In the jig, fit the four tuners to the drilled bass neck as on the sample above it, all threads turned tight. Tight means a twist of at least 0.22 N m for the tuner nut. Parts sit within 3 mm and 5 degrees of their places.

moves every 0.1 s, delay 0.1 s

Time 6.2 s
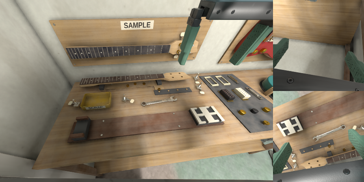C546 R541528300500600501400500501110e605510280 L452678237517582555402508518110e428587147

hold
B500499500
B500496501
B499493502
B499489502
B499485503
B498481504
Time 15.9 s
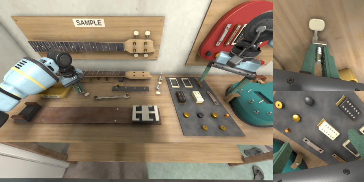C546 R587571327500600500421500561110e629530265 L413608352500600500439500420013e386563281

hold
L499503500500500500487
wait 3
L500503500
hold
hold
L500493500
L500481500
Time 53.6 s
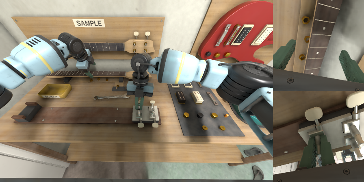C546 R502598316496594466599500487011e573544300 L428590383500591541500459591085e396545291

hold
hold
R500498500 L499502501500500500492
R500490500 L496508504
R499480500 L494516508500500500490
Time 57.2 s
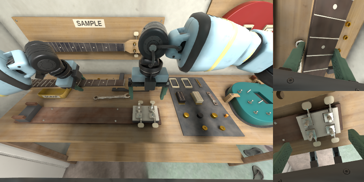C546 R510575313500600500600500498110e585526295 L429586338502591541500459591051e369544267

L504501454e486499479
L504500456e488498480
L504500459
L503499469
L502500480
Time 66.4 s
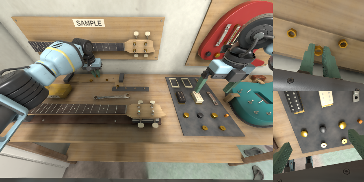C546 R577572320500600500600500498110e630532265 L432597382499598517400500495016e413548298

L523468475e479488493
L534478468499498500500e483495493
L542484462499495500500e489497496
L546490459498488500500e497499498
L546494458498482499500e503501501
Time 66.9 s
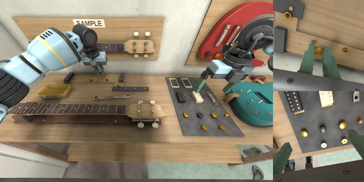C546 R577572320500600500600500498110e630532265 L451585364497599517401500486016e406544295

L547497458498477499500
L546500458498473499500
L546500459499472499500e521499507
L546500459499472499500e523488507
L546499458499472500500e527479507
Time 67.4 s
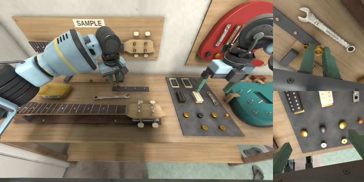C546 R577572320500600500600500498110e630532265 L476584342492599512419500442016e414543298

L546500458499472500500e530476506
L544500460500472500500e533481505
L541499462501474501500e533485503
L534501469501478501500e532487502
L526503477501483500500e525493501
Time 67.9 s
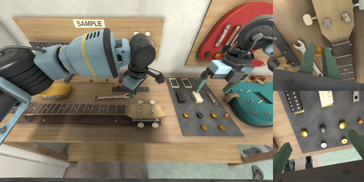C546 R577572320500600500600500498110e630532265 L497584322485599508452500412016e428535300

L515508486500490500500e515502501
L506511494500496500500e507505501
L501509498e500503500
Le500501500
hold
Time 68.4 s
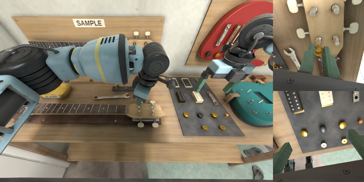C546 R577572320500600500600500498110e630532265 L503587317484598506464500407016e436534301

hold
R500499500
hold
L500501500
L501504501
L501505501
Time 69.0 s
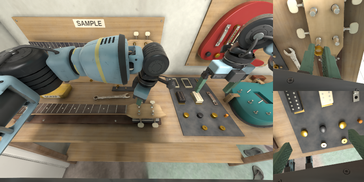C546 R577572320500600500600500498110e630532265 L503588317484599506464500407016e436534301

L500505500
L500505500
L500506500
L500506500
L500505500
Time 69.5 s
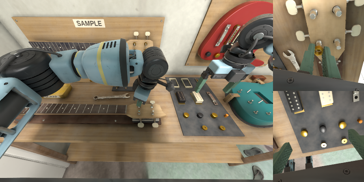C546 R577572320500600500600500498110e630532265 L503591317484598506464500407016e436536301

L500505500
L500506500
L500506500
L500505500
L500505500
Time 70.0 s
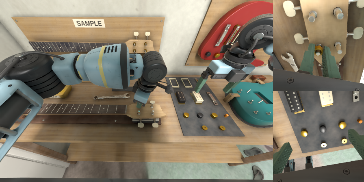C546 R577572320500600500600500498110e630532265 L503594317484598506464500407016e436538301

L500505500
L500504500
hold
hold
L501501500500524500500
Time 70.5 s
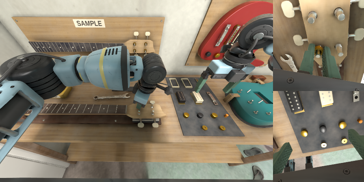C546 R577572320500600500600500498110e630532265 L503595317484598506464500407016e436539301

L500501499500549500500e488495499
L500501499500560500500
L500501500500559500500
L500501500499558500500
L500501500500558501500e481499498
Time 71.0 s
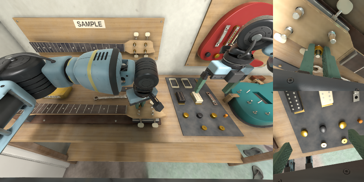C546 R577573320500600500600500498110e630532265 L503596317496599517404500472016e430538301

L500501500500556500500
L500501500500554500500
L500501500500553501500
L500501500500552501500e488502498
L500501500500551500500
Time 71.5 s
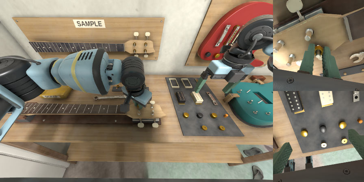C546 R577573320500600500600500498110e630532265 L502596317512599513427500568016e420540300

L500501500500550500500
L500501500500550501500
L501501500500551501500e504504501
L501501500500551500500
L501501500500551500500
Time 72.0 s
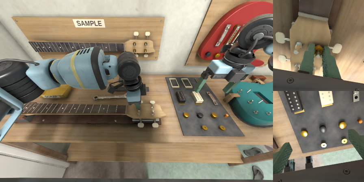C546 R577572320500600500600500498110e630532265 L502595317517598496523500597016e419542299

L501501500500551500500e511503502
L501501500500552500500
L501501501500553500500
L501501501500554500500e519500503
L501501500501555500500
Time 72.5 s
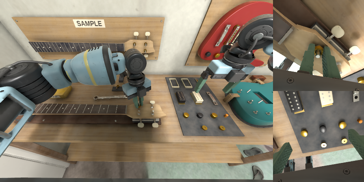C546 R577572320500600500600500498110e630532265 L502595318506598483594500534016e427544301

L501501500501556500500
L501501500500557500500e518497501
L501501500500559500500
L501501500500559500500
L501501500500554500510e509496500
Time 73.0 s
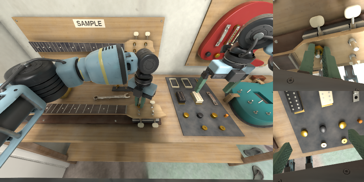C546 R577572320500600500600500498110e630532265 L503596318490598486581500442016e434543301

L501501500500533500508
hold
hold
L499499500500495500500
L499499500501475499500
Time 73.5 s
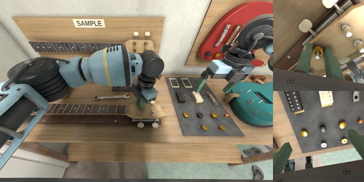C546 R577572320500600500600500498110e630532265 L503596317485598491552500415024e437542301

L500500501501455498500
L500500501502447498500e488502500
L499500500502445499500
L499500499501445500500
L499500500501445500500e485500499
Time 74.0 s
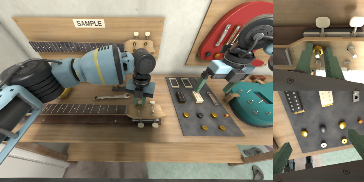C546 R577572320500600500600500498110e630532265 L502596318498599486599500485024e432543301

L500500500502446500500
L500500500502446500500
L500500500502445501500e488496498
L500500499501445501500
L500500500501446501500
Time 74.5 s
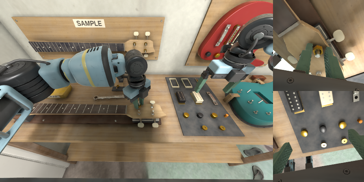C546 R577572320500600500600500498110e630532265 L503596318509599493564500577024e424543300

L500501500500448501500e498494500
L500500500500447502500
L500499499500445502500
L501499499500445501500
L500500500499446501500e504493500
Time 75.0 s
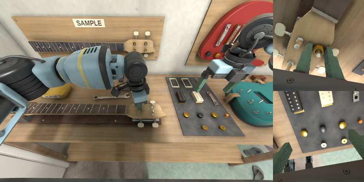C546 R577572319500600500600500498110e630532265 L502595317507600503468500595024e423540300

L500500500498446501500
L500500500499445501500
L500501500498445501500
L500500500498445500500e507498501
L500500500498445500500
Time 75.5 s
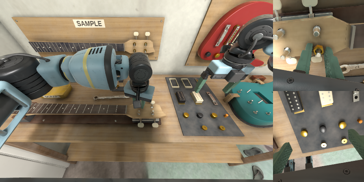C546 R577572320500600500600500498110e630532265 L503596317501600504402500522024e426539300

L500500500499445500500e503497500
L500499500499445499500
L500499500499445498500
L500500500499445498500e500499500
L500500501499449498476
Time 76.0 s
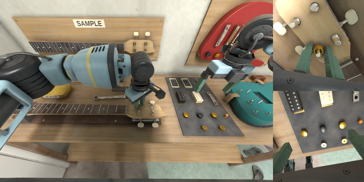C546 R577572320500600500600500498110e630532265 L502596317499600501431500427024e428538301

L500500501499468499500
L500500500
L500500500500498500500
L500500500500504500500
L500500500500524500500
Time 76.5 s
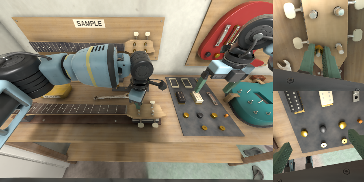C546 R577572320500600500600500498110e630532265 L502596317500600500464500407016e427538301

L501500500500545500500e500499500
L500500500500555500500
L500500500500556500500
L500500500500556500500e500501500
L500500500500556500500
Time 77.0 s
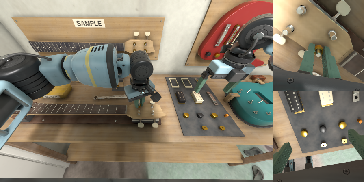C546 R577572320500600500600500498110e630532265 L502595317500600500405500468016e427538301

L501500500500557501500
L501500500500557501500e501501500
L501500500500556500500
L501500500500557500500
L501500500500556500500e500500500
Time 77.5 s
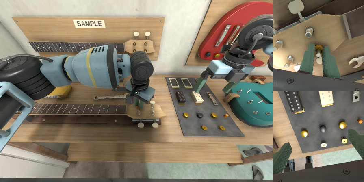C546 R577572320500600500600500498110e630532265 L502596317500600500426500567016e427539301

L501500500500557500500
L501500500500556500500
L501500500500556500500e500501500
L501500500500557500500
L501500500500557500500
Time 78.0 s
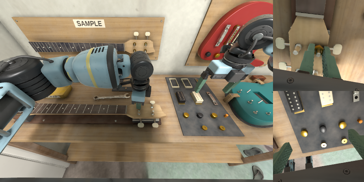C546 R577572320500600500600500498110e630532265 L502596317500600500523500597016e427540301

L501500500500556500500e500500500
L501500499500556500500
L501500499500557500500
L501500499500557500500e500500500
L501500500500557500500
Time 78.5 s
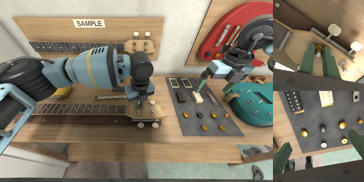C546 R577572320500600500600500498110e630532265 L502596317500600500596500527016e427541301

L501500500500556500500
L501500500500557500500e499500500
L500500499500557500500
L500500499500555500500
L500500500500537500500
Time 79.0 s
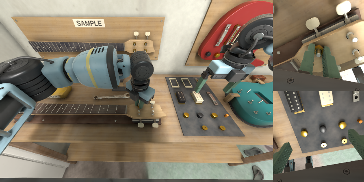C546 R577572319500600500600500498110e630532265 L502596317500600500563500422016e427541301

L500500500500515500500
hold
hold
L500500500500500500510
L500500500500500500508
hold
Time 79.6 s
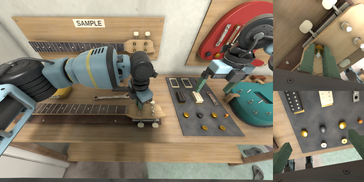C546 R577572320500600500600500498110e630532265 L502596317500600500551500414021e427542301

hold
L500500500500491500500e500496500
L500500500500469500500
L500500500500451499500
L500500500500445499500e500499500
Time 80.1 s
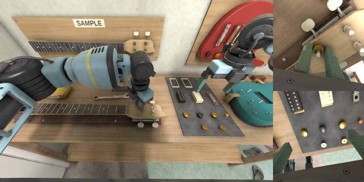C546 R577572319500600500600500498110e630532265 L503595317500600500575500434024e427541301

L500500500500443500500
L500500500500443500500
L500501500500443500500e500498500
L500500500500443500500
L500499500500444500500
